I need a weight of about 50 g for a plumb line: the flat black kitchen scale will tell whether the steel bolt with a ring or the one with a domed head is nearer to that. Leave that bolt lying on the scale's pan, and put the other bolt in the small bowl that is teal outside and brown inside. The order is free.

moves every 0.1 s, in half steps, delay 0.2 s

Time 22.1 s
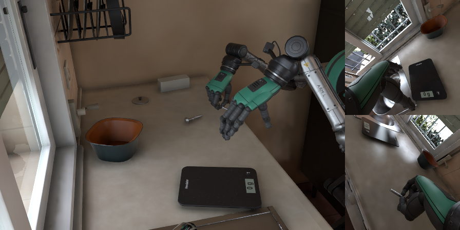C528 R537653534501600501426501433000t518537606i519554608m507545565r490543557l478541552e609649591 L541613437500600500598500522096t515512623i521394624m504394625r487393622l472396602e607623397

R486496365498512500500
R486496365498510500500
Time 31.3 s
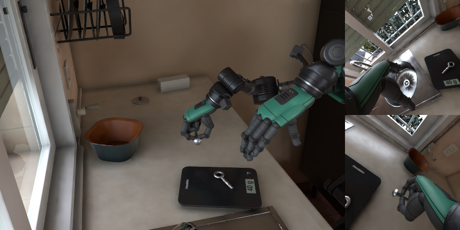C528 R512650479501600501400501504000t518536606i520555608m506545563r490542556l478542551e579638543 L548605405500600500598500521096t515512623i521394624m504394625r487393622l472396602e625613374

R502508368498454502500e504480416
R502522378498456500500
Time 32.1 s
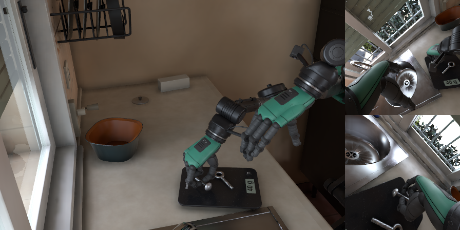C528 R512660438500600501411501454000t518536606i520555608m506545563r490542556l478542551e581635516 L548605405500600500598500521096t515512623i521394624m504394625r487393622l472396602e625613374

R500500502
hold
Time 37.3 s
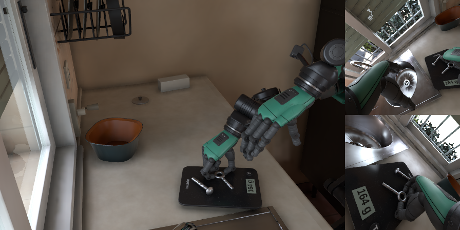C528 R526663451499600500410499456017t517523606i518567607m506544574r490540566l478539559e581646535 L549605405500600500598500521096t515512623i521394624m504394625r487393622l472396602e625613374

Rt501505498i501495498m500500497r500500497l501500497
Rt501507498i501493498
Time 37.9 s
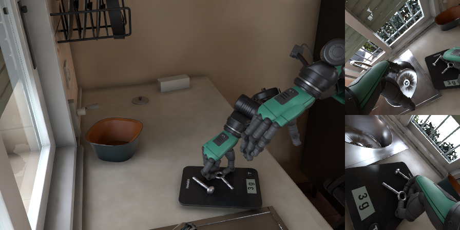C528 R526663451500600500410500456014t517526606i518566607m506544571r490540563l479539557e581646535 L548605405500600500598500521096t515512623i521394624m504394625r487393622l472396602e625613374

Rm500500497r500500497l500500498
R500492500
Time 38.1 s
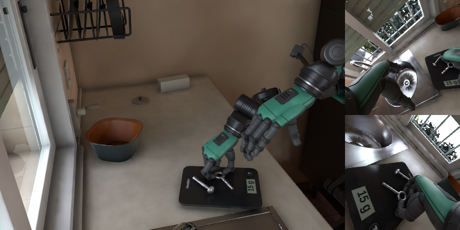C528 R526663451500600500410500456014t517526606i517566607m506544568r490540561l479539555e581646535 L549605405500600500598500521096t515512623i521394624m504394625r487393622l472396602e625613374

R500474502m500500497r500501498l500501498
R492444503504496501500t500505498m500500497
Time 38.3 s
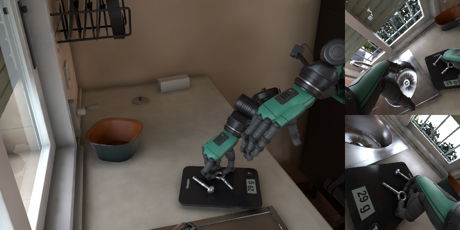C528 R526663451500600500410500456014t517526606i517566607m506544567r490540559l479539554e581646535 L549605405500600500598500521096t515512623i521394624m504394625r487393622l472396602e625613374

R483418509515490508500t500502499i501495498l500501498
R466406518527482514500m500501498r499501499l500501499
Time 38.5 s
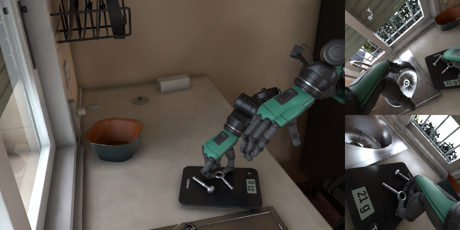C528 R526662452500600500410500456014t517526606i517566608m506544566r491540558l479540553e580645535 L548605405500600500598500521096t515512623i521394624m504394625r487393622l472396602e625613374

R448408529534474521500
R432418540539470526500i501494498m500501500r499502499
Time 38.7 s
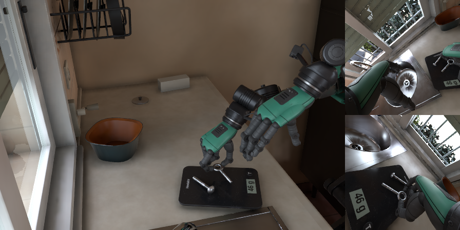C528 R524654453498600504411500454014t517526607i517566608m506544564r491540558l479540552e579640533 L548605405500600500598500521096t515512623i521394624m504394625r487393622l472396602e625613374

R421430548539468530500t500504498i501493497
R415440553540468532500l500501499
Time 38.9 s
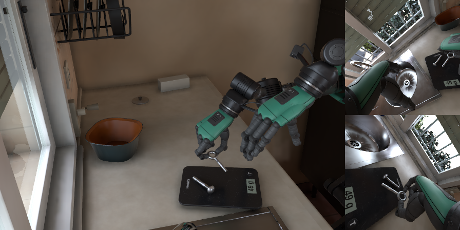C528 R517643457488598518417500444014t517526607i517566608m506545563r490541557l478541552e577629530 L549605405500600500598500521096t515512623i521394624m504394625r487393622l472396602e625613374

R412446555536468535500t500505498i501492497r500501499
R410454557534470537500t500506497i502491496e498468525
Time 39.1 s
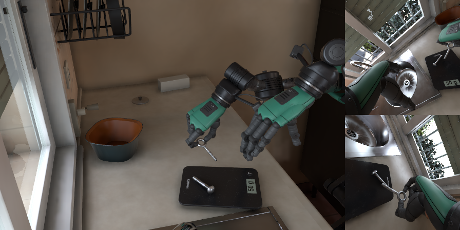C528 R508636462476592530424501435014t517526607i517566608m506545563r490542556l478541551e577624531 L548605405500600500598500521096t515512623i521394624m504394625r487393622l472396602e625613374

R409462560533470539500m500500499
R407472562531468539500
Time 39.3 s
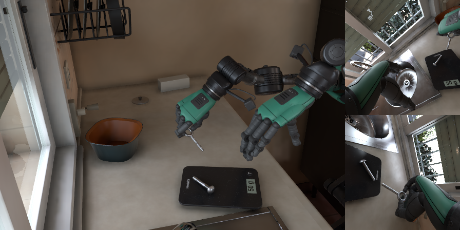C528 R501631466465586536429501429014t517526607i517566608m506545563r490542556l478542551e577622531 L548605405500600500598500521096t515512623i521394624m504394625r487393622l472396602e625613374

R403480565529468542500
R401490565525468542500
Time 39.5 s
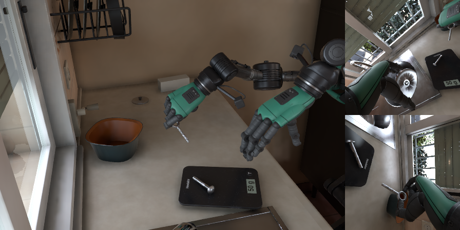C528 R489626474447573542439501421014t517526607i518566608m506545563r490543556l478542551e577619536 L548605405500600500598500521096t515512623i521394624m504394625r487393622l472396602e625613374

R400498567524468545500
R402504567519470541500
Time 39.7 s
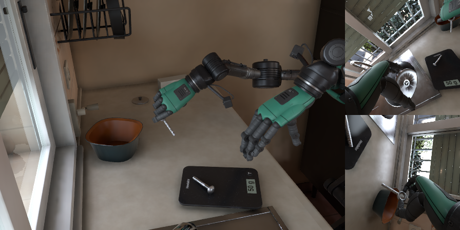C528 R481624479436564543446502416014t517526607i518566608m506545562r490543556l478542551e577620538 L548605405500600500598500521096t515512623i521394624m504394625r487393622l472396602e625613374

R401508565514476534500
R412508557508486523500
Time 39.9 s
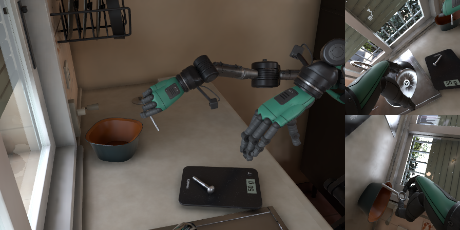C528 R471623485423550540455502411014t517526607i518566608m506545562r490543556l478542551e577622542 L548605405500600500598500521096t515512623i521394624m504394625r487393622l472396602e625613374

R428510544
R454508526
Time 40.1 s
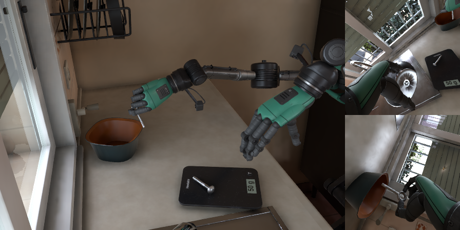C528 R458624493414536535463502407014t517526607i518566608m506545562r490543556l478542551e577622541 L548605405500600500598500521096t515512623i521394624m504394625r487393622l472396602e625613374

R479504510
hold
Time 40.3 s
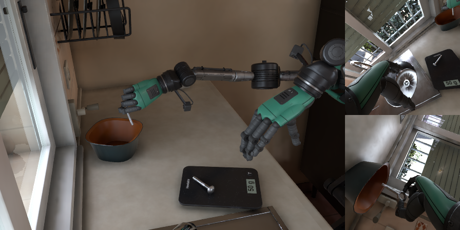C528 R453624497412534534464502407014t517526607i518566608m506545562r490543556l478542551e577621539 L548605405500600500598500521096t515512623i521394624m504394625r487393622l472396602e625613374

hold
hold
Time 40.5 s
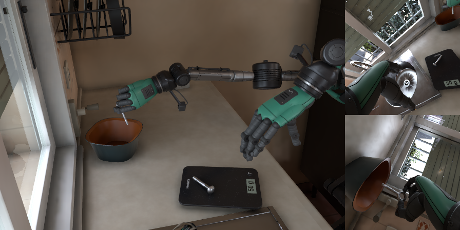C528 R450625498412534534464502407014t517526607i518566608m506545562r490543556l478542551e577620535 L548605405500600500598500521096t515512623i521394624m504394625r487393622l472396602e625613374

R502528498499502496500
R501554494497504494500
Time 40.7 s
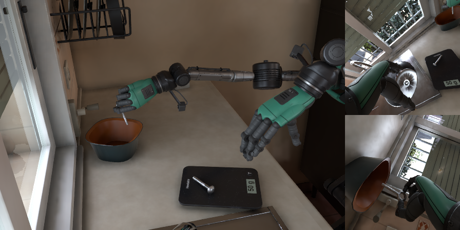C528 R450625498412534534464502407014t517526607i518566608m506545562r490543556l478542551e577620535 L548605405500600500598500521096t515512623i521394624m504394625r487393622l472396602e625613374

R499570494497504494500
R499564496499504496500
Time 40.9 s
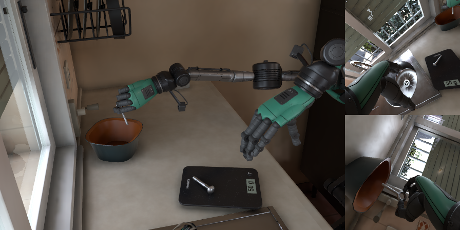C528 R450626498413534534464502407014t517526607i518566608m506545562r490543556l478542551e577620535 L548605405500600500598500521096t515512623i521394624m504394625r487393622l472396602e625613374

R500558500
R502548500
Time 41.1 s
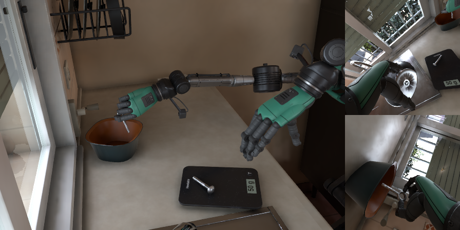C528 R450635497414537535462502407014t517526607i518566608m506545562r490543556l478542551e577625534 L548605405500600500598500521096t515512623i521394624m504394625r487393622l472396602e625613374

R502540500
R500530500
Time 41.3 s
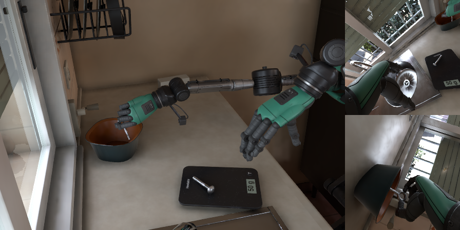C528 R450640497415537536462502408014t517526607i518566608m506545562r490543556l478542551e577626534 L548605405500600500598500521096t515512623i521394624m504394625r487393622l472396602e625613374

R500518500500500498500
hold
